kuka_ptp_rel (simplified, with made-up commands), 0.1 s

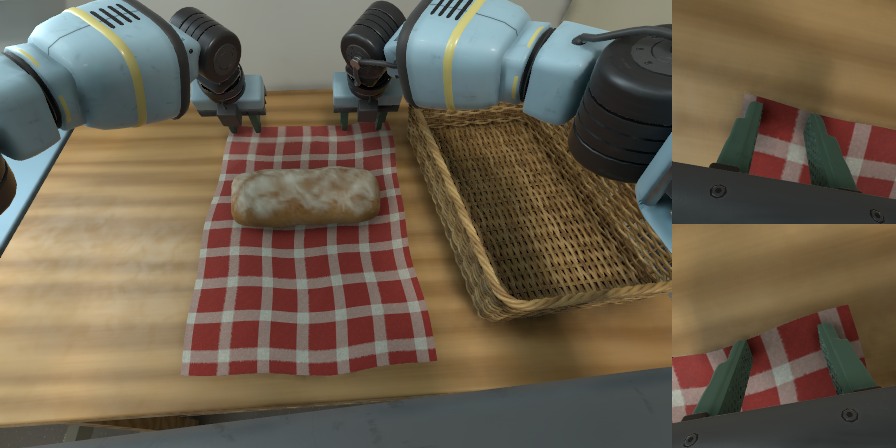R joints 120 11 -104 54 -99 64 -128, 722 -115 16, 36 -3 -93, -8 -100 0, 55. L joints 121 9 -108 48 89 -59 38, 738 111 16, 37 -3 -93, -8 -100 0, 36. Torso joints 351. Base. Camera 202 -8 440, 56 -6 -83, -11 -99 0

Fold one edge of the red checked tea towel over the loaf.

R: PTP_REL {A1 -0.01, A2 -0.09, A3 0.03, A4 -0.08, A5 0.01, A6 0.00, A7 0.01}
R: GRIP(45.5)
L: PTP_REL {A1 0.01, A2 -0.16, A3 -0.01, A4 -0.05, A5 -0.05, A6 -0.06, A7 0.12}
L: GRIP(25.9)
